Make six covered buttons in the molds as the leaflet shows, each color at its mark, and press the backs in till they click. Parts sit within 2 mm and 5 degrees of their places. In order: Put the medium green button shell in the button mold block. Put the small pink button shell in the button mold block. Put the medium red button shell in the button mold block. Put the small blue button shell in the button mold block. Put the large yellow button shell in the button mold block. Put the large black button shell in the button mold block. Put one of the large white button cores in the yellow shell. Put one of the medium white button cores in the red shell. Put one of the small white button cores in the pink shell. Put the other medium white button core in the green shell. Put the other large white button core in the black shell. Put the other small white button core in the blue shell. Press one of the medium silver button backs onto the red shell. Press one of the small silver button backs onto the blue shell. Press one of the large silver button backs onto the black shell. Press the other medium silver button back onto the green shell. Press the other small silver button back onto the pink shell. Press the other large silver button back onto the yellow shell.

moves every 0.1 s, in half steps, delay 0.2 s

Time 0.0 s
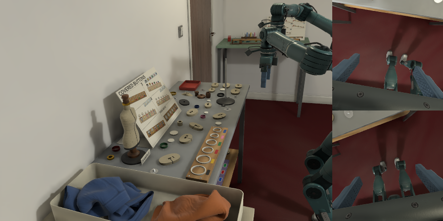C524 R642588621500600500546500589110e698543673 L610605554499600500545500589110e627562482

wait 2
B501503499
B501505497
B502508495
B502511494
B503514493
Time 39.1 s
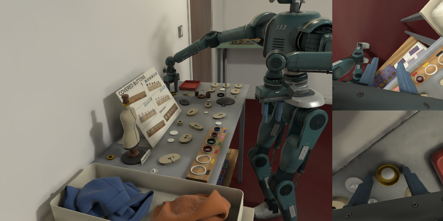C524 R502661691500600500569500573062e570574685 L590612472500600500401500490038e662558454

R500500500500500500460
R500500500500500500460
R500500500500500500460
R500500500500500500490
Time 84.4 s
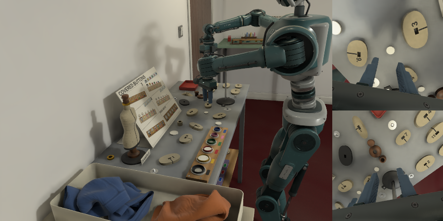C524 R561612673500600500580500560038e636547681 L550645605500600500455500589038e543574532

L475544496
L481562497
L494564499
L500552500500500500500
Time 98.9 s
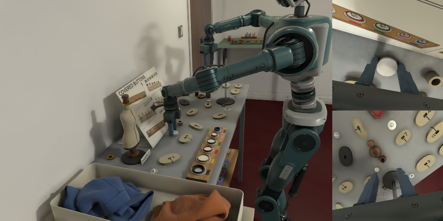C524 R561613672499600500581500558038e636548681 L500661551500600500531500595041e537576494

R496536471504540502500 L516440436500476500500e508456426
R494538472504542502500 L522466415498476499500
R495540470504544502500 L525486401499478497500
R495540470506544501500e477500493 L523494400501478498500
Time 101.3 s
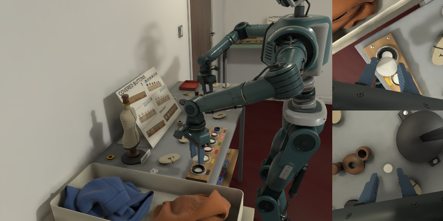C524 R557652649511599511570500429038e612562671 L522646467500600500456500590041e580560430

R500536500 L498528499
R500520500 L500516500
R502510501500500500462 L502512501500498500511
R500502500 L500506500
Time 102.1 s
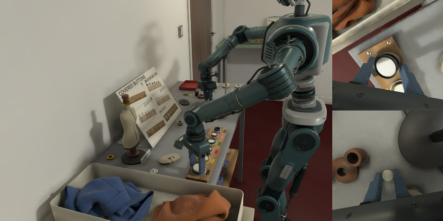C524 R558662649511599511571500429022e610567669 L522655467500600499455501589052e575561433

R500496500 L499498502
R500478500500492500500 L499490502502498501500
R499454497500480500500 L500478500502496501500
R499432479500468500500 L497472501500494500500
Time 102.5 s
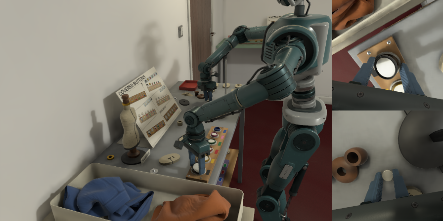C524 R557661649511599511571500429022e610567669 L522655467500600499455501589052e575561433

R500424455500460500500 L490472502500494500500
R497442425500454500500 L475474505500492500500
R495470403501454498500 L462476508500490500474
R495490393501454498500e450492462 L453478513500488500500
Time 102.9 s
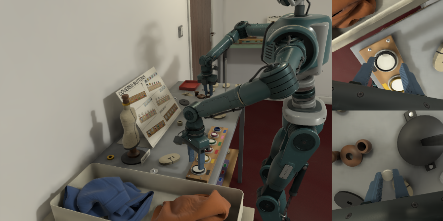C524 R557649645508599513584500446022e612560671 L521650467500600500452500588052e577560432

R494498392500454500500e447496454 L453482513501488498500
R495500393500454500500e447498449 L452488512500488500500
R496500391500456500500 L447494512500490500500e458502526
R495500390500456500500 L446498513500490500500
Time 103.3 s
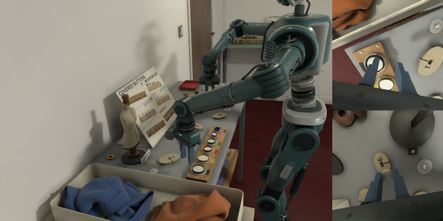C524 R556645623504599516597500477022e602557663 L512646469500600500445500583030e571561435

R495500390498454499500 L446498513500488500500
R495502393498454499500 L449502513500488500500
R495500393499454502500 L446502513500488500500
R496500391499454502500 L446504513500488500500
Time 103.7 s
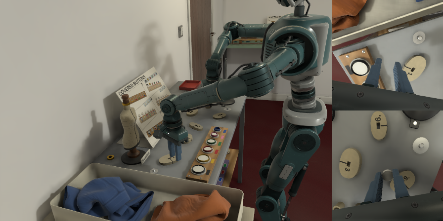C524 R556645600499599516599500511022e591558650 L501645472500600500438500578026e563561441

R496500391500456500500 L449506513500490500500
R495500393500456500500 L449510513499490502500
R495500393498454499500 L451512513499488502500
R495500390498454499500 L460516509500490500500
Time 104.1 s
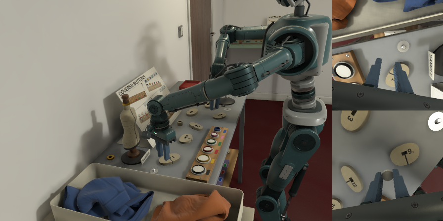C524 R555645576493599515590500543022e583560634 L490646474501600500431500573026e554563449

R495500394500456500500 L472520506502492501500
R497502411499464502500 L482524504499494502500
R499504435497472501500 L487522504499494502500
R497504465497484501500 L492514503
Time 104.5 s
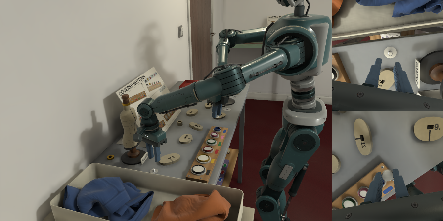C524 R554645556490599512574499567022e579563615 L481648476501600500427501568026e548567458

R499502488
R500500500500500500500
hold
hold
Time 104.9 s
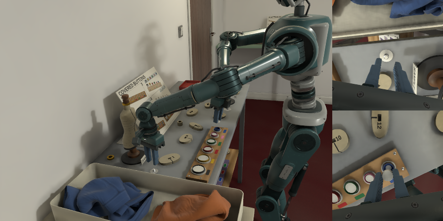C524 R553645544487599509561500579022e578564608 L479652477500600500425500566026e546569461

hold
R499524502 L501522494
R496544503e504534497 L502544487
R497544501e504540496 L502548492
R498528499e504530500 L500536500
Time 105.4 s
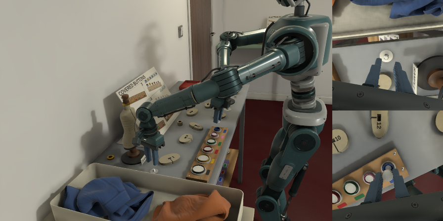C524 R554647545488599509561500579022e578565608 L479653476500600500425500566026e546569461

R500516500e503520499 L500520500
R500510500 L500510500
R500506500
L500502500
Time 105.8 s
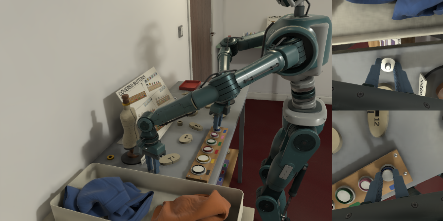C524 R553654545488599509561500579022e579572608 L479661475500600500425500566026e546574464

R500500500
R500500500500500500511 L500500500501500498474
hold
hold
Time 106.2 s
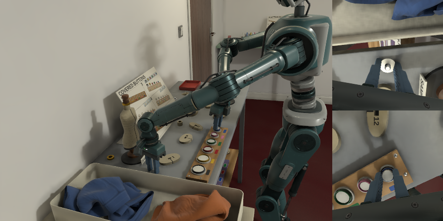C524 R553655545487599509561500579022e579572607 L479662475500600500425500566026e546574464

hold
hold
hold
R500496500
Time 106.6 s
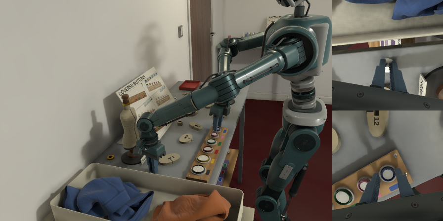C524 R553655545487599509561500579033e579572607 L479661475500600500425500566011e545574464

R499478502 L501488498
R501458512 L501476498
R513454542500498500500 L504464502
R527460572500496500493 L509462504
R545476585499492497500 L514454507
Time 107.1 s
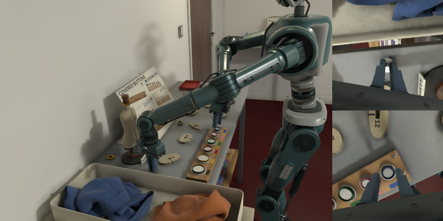C524 R553650546487599509561500579033e579570609 L479659475500600500425500566011e546572463

R558490585499488497500 L520452510
R568500583497486496500 L531458513
R571502582497488496500 L543470517500500500500
R571502582500488496500 L547480521e523478467
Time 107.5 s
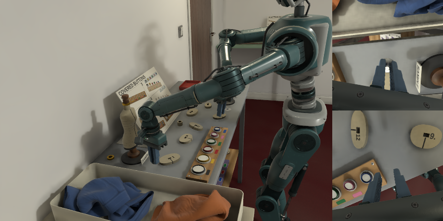C524 R562645562488599508557500582026e581563627 L482650476500600500425500566011e549567457

R572500580500486496500 L551488523
R568500583500486496500 L553494524500500500500
R567502585498488495500 L555498523
R563502585500488496500 L555500523
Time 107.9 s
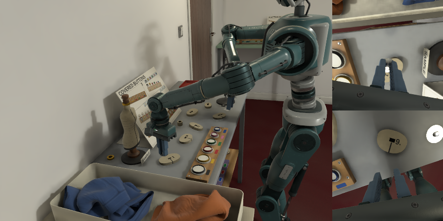C524 R575645577490599506550500587026e589560646 L490645480500600500425500566011e554563450

R559500588499488497500 L555500523498500499500
R555500592499488497500e590474580 L555500525
R550500597500488496500e606484578 L555500525
R543500597500486496500e632508577 L555500523
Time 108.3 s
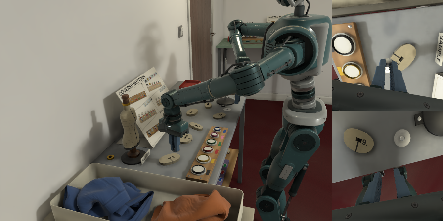C524 R590645598492600503540500592026e603557664 L504645486500600500424500566011e559562444

R538500599500486496500e655528571 L555500523
R531502603500488496500e660528551 L555498525
R524502608500488496500e651520529 L555500525
R514500610501488494500e623500514 L555502523
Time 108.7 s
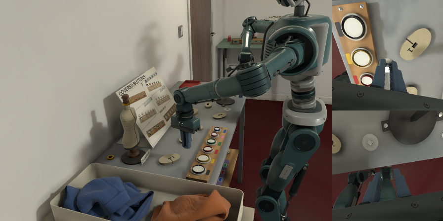C524 R600645619494600501531501595026e631557680 L515645491500600500424500566011e563561441

R505502607500486496500e595496503 L555502523
R494506606502486496500e569502496 L547502521
R490516600502486496500e545508495 L542504519
R488528574500488496500 L535504515
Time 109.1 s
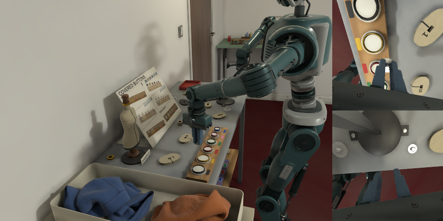C524 R603645641497600500522501598026e658559684 L527645497500600500425500566011e565561439

R490536547 L529504514
R495526520501496498500 L518504509
hold
hold
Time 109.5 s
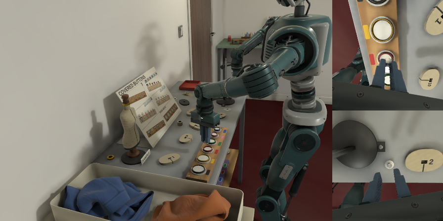C524 R601650658500600499515501599026e663560684 L535646501500600500424500566011e566562439

hold
R501524498 L499522502
R502546496 L499544502
R501548498 L499542502
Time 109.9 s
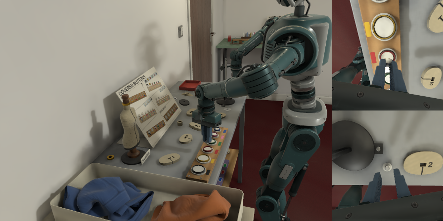C524 R600651658500600500514500599026e662561684 L536646501500600500424500566011e566562439

R498534499 L497526501499500502500
R500520500 L500516500
R500510500500500500474 L501512498
L500512500
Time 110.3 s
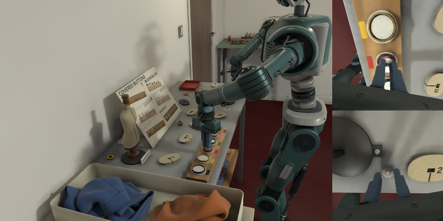C524 R601660658500600500514500599026e658563684 L536653501500600500425500566011e563564441

L500514500
L500520500
L500524500
hold
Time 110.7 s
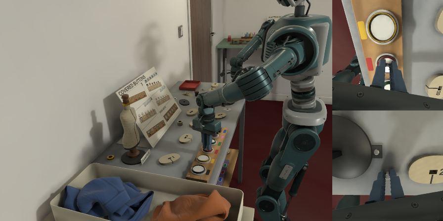C524 R601661658500600500514500599011e657563684 L536655501500600500425500566011e563564441

R498500499500500500500
L500516500
L500506500
L500500500
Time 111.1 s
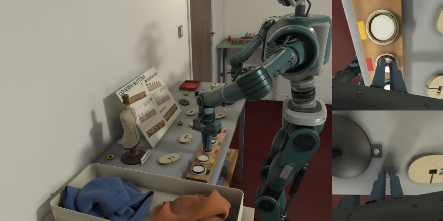C524 R601661658500600500514500599010e657563684 L536655501499600499425500566011e562564442

L500494500
L500492500
hold
hold
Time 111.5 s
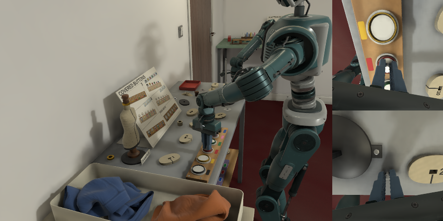C524 R601661658500600500514500599010e658564684 L536655501500600500425500566011e563564441

hold
L499504502
L499508502500500500510
L500508500
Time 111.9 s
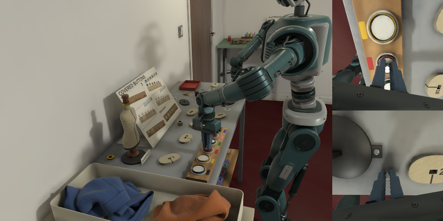C524 R601661658500600500514500599010e658563684 L536654501500600500425500566011e563564441

hold
hold
R500498500 L497500501
R504480500501498503500 L498494499
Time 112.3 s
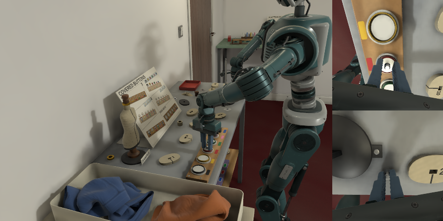C524 R601661658500600500514500599010e657563684 L536655501500600500425500566021e563564441

R512458495501496503500 L498484499
R525438477500494504500 L502478501
R536430455502494505500 L501478498
R536440433502496505500 L496476489
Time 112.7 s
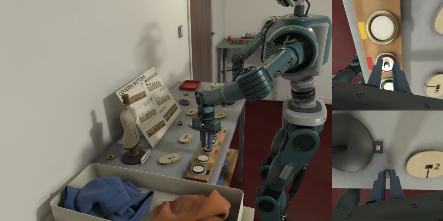C524 R603655657498600500512500599010e661562684 L535653501500600500425500566021e563564441

R526456417 L491470482
R508464408e455494509 L487468478
R492464404e415494509 L487470476500500500505
R475466403e385492507 L484478470
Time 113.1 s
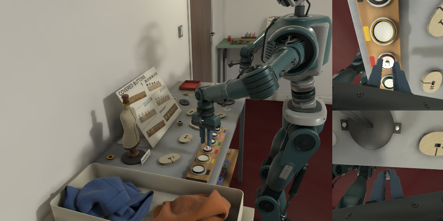C524 R609644642495600501509500600010e669561683 L534647499500600500424500566021e566562439

R464470406499500497500e364496495 L483484467
R453472410497500496500e356492480 L480488463
R449476410497500496500 L481490466
R444478411499498497500 L483490471
